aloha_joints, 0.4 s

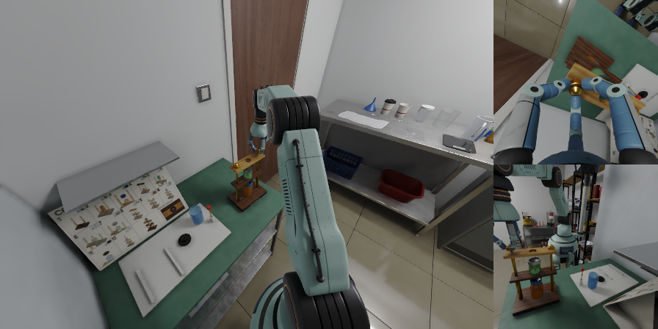R joints 35 39 64 3 73 -129, 511 -348 302, 0 0 -100, -5 100 0, 20, tips 0 -17 146, 15 9 146, -17 10 146. Torso joints 319. Base. Camera 32 154 781, 58 -51 -64, -66 -75 0
[0.607, 0.685, 1.116, 0.048, 1.277, -2.244, 0.14, 0.000, -0.017, 0.146, 0.015, 0.009, 0.146, -0.017, 0.010, 0.146, 0.319, 0.000, 0.000, 0.000]

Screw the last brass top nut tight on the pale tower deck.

[0.608, 0.690, 1.131, 0.049, 1.258, -2.247, 0.04, 0.000, -0.003, 0.139, -0.003, -0.001, 0.136, 0.002, -0.001, 0.135, 0.319, 0.000, 0.000, 0.000]
